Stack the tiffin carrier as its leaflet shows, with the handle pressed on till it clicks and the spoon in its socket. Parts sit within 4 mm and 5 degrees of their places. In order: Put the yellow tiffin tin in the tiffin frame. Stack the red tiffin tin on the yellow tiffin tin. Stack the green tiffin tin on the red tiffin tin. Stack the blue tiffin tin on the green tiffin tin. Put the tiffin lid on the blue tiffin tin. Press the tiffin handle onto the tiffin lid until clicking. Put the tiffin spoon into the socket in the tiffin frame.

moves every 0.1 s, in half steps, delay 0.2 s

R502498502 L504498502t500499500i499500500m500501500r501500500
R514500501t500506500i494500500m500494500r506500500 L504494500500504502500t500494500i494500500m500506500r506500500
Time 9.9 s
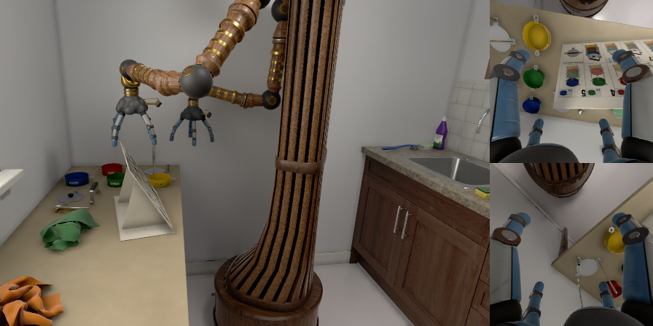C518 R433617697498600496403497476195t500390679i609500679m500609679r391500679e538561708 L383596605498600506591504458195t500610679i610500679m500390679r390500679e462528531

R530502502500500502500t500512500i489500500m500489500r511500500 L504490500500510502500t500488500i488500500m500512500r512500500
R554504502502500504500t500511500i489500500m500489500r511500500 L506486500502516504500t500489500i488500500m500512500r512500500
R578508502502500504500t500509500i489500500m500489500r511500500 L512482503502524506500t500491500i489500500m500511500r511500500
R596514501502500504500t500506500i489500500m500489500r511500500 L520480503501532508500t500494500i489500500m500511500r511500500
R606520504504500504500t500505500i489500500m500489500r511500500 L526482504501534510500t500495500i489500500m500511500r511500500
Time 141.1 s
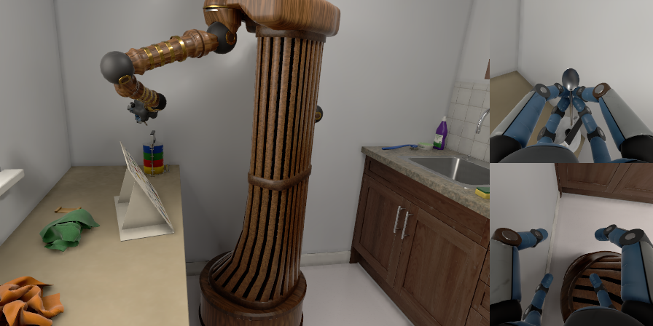C518 R565707726555582515466538414126t500427679i573500679m500573679r427500679e603581735 L365584692444532576504409542011t500515677i516499677m501484678r485501677e393521542

L602514544495486487500t502494497
L601518542495486485500t502494497e504598587
L599524543495484485500t502494497e515606593
L590534538495482485500t502493496e532610594
L575548531494480487500t502493496e547608589
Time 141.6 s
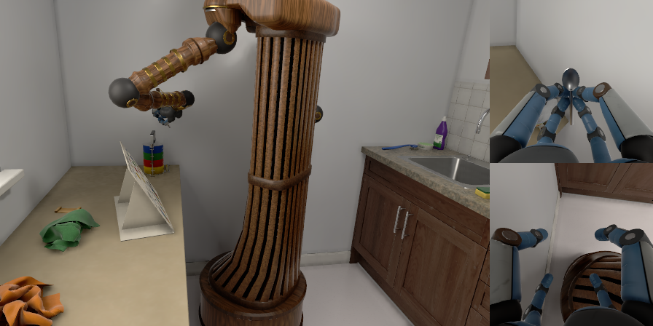C518 R565707726555582515466538414126t500427679i573500679m500573679r427500679e603581735 L392589703439544566486412545011t500515677i515499677m501484678r485501677e391544560

L553550521491478498500t502494497e550596584
L530538511488476512500t502494497e546578581
L515530505484478521500t502494497e550568572
L509530502482478524500t502493496e568570557
L504532501484478525500t502494496e581572544
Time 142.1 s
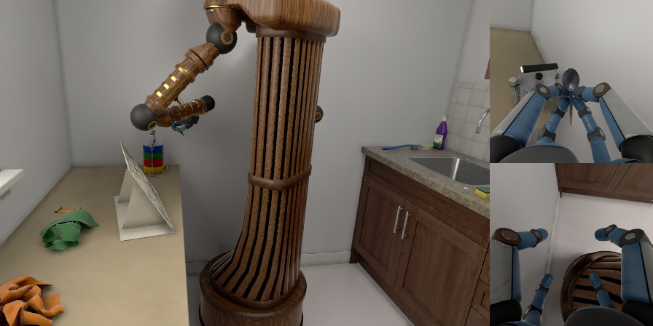C518 R565707727555583515466538414126t500427679i573500679m500573679r427500679e603581735 L406601709428549549476416549011t500515677i515499677m501484678r485501677e402570584

L502532500484478525500t502494496e584566537
L498534498484478525500t502494497m493509495e574552539
L493538497484478525500t502494497
L489540496484478525500t502494497e556532538
L489542494484478525500t502494497e567534530
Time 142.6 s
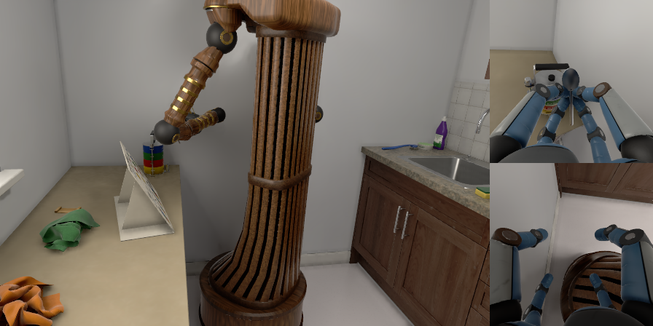C518 R565707727554583515466538414126t500427679i573500679m500573679r427500679e603581735 L406610708411537526484420558011t500515677i515499677m501484678r485501677e421587596

L486542490484478525500t502494497e568532528
L484544491484480525500t502494497e559526532
L484542491484482523500t502494497e559522532
L484540491486482521500t502494496e568522526
L488532492489486516500t502494496e563518523
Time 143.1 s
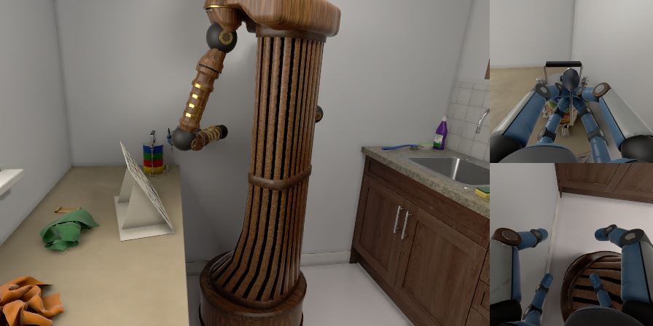C518 R565707727554583515466538414126t500427679i573500679m500573679r427500679e603581735 L402622706401517502489427567011t500515677i515499677m501484678r485501677e438596606

L493522493492492512500t502494497e542510517
L495512495495496507500t502494497
Lt502494497
Lt502494497
Lt502494497
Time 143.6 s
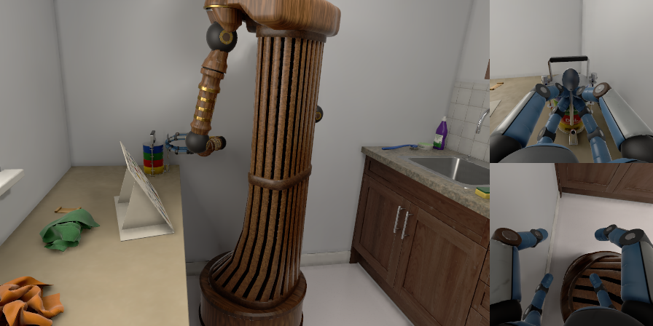C518 R565707727555583515466538414126t500427679i573500679m500573679r427500679e603581735 L399628705401504491490432573011t500515677i515499677m501484678r485501677e452599611

Lt502494497
Lt502494497
Lt502494496
Lt502494496
Lt502494497
Lt502494497
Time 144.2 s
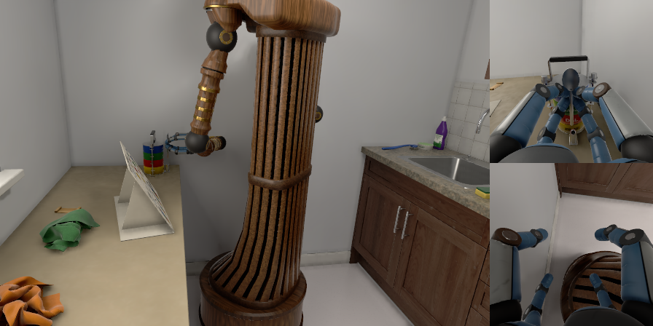C518 R565707727555583515466538414126t500427679i573500679m500573679r427500679e603581735 L399628705400505491490432573011t500515677i515499677m501484678r485501677e451599611

Lt502494497
L499500494t502494497
Lt502494497
Lt502494497
Lt502494497
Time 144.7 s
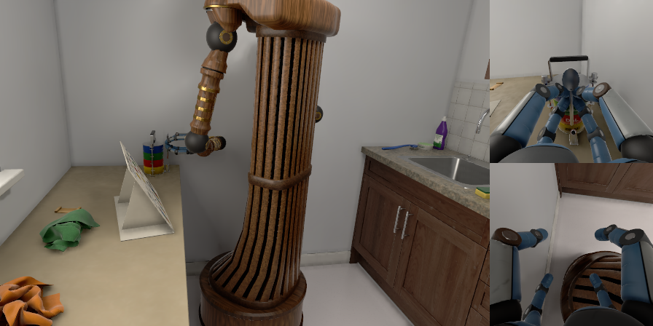C518 R565707727555583515466538414126t500427679i573500679m500573679r427500679e603581735 L399628704400505491491432573011t500515677i515499677m501484678r485501677e451599611

Lt502494496
L501500496t502494496
L500510498500496500500t502494497
L498522500502494500500t502494497
L498526502502494502500t502494497
L498526500502496502500t502494497
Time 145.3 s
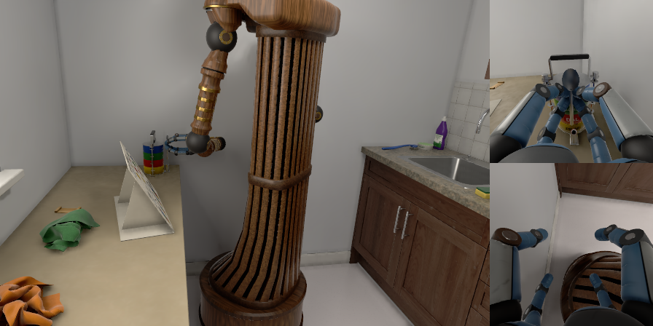C518 R565707727555582515466538414126t500427679i573500679m500573679r427500679e603581735 L398630704401505489489432572011t500515677i515499677m501484678r485501677e452600612

L500524498t502494497
L502520498t502494497
L502518498500500498500t502494497
L502516498t502494496
L502510498t502494496
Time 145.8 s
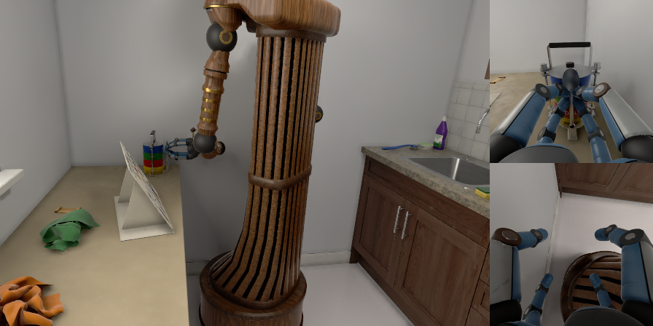C518 R565707727555583515466538414126t500427679i573500679m500573679r427500679e603581735 L398637705401504487488431571011t500515677i515499677m501484678r485501677e460601615

Lt502494497
Lt502494497
Lt502494497
L499500496t502494497
L499510496t502494497
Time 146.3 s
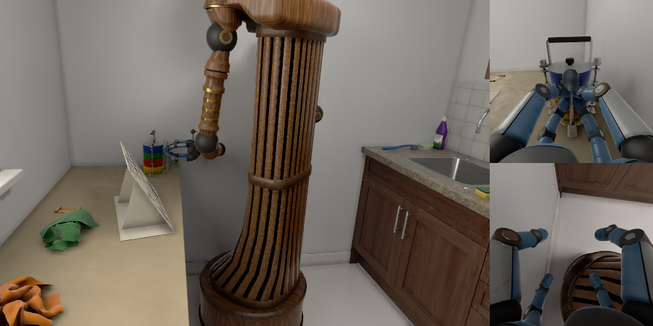C518 R565707727555583515466538414126t500427679i573500679m500573679r427500679e603581735 L398639705401505487487431571011t500515677i515499677m501484678r485501677e461601616

L500522498t502494497
L502528498t502494497
L502530498t502494497
L502524498t502494496
L502518498t502494496
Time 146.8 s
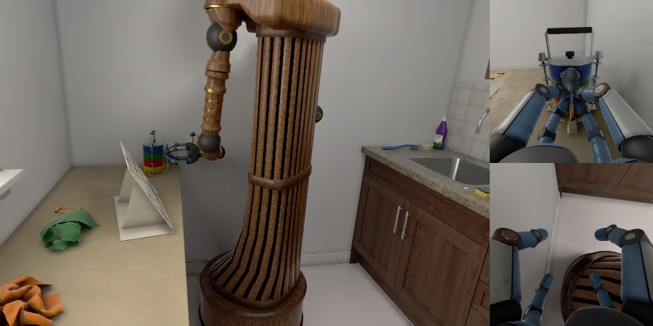C518 R565707727555583515466538414126t500427679i573500679m500573679r427500679e603581735 L398644705401504486487431571011t500515677i515499677m501484678r485501677e464601618

L500508498t502494497
Lt502494497
Lt502494497
Lt502494497
L502500498t501495497i493504496m496507496r505496497
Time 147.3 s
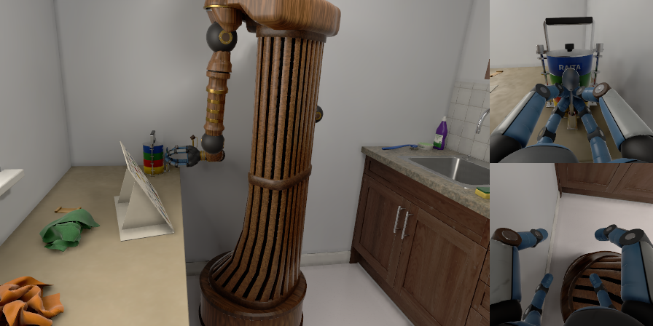C518 R565707727555583515466538414126t500427679i573500679m500573679r427500679e603581735 L398647705401505487487431571011t500515677i515499677m501484678r485501677e468601619

L502502498t500498499i498502499m498502499r502498499
L502502498t500501500i501500500m500499500r499500500
L500504498t500501500i501500500m500498500
L502504498t500502500i502501500m499498500r498499500
L516502499t500502500i502501500m499497500r497499500
L531496502t500506500i506501500m499493500r493499500
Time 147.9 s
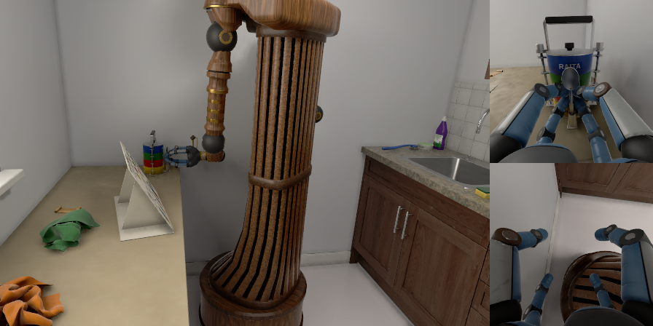C518 R565707727555583515466538414126t500427679i573500679m500573679r427500679e603581735 L398648705401505486487431571014t500517678i517498678m502483678r484502677e469602619

L545490504t500512500i513501500m499488500r485498500
L554482504t500517501i517501501m499483501r482499502
L558468505t500519501i519501501m499481501r480499502
L560456505t500518501i518501501m500481501r482500501
L556446504
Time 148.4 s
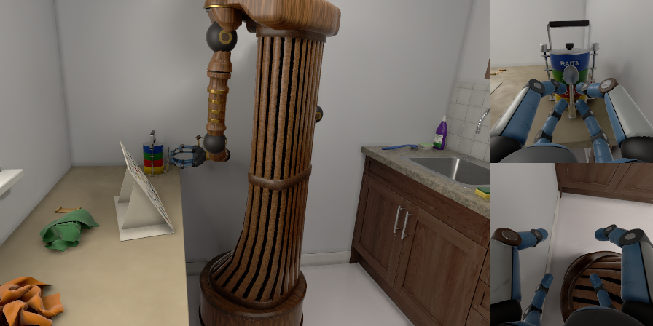C518 R565707727555583515466538414126t500427679i573500679m500573679r427500679e603581735 L407646706401505487487431571037t500529678i528499678m500472678r471500677e470602620

L549446503
L537458501500498502500i503500500
L524472500
L512486498
L504494497
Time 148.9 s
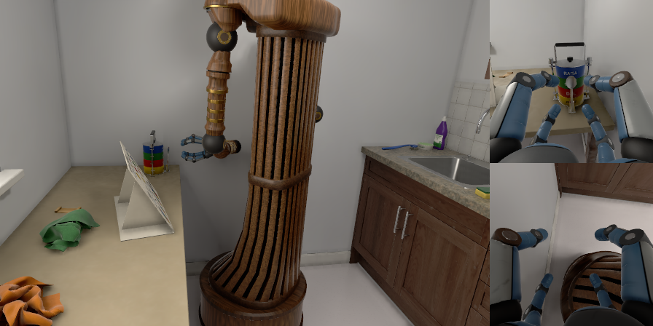C518 R565707727555582515466538414126t500427679i573500679m500573679r427500679e603581735 L421635708401505487487431571073t500546679i546500679m500454679r454500678e470602619

hold
hold
hold
hold
hold
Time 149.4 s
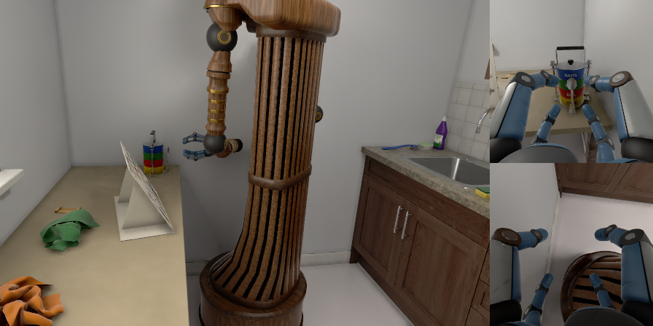C518 R565707727555583515466538414126t500427679i573500679m500573679r427500679e603581735 L423632708401504486487431571073t500547679i546500679m500453679r453500678e470602620

hold
hold
hold
hold
hold
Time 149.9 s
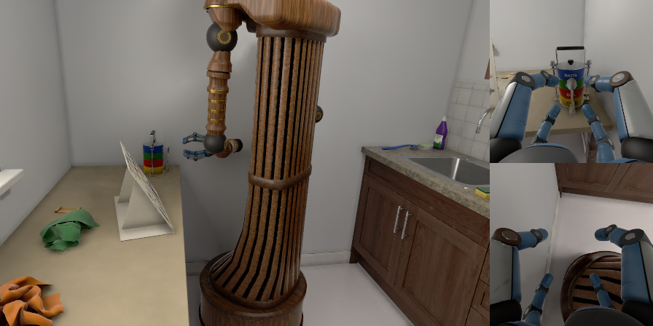C518 R565707727555583515466538414126t500427679i573500679m500573679r427500679e603581735 L423632708401504486487431571073t500547679i546500679m500453679r453500678e470602620

done
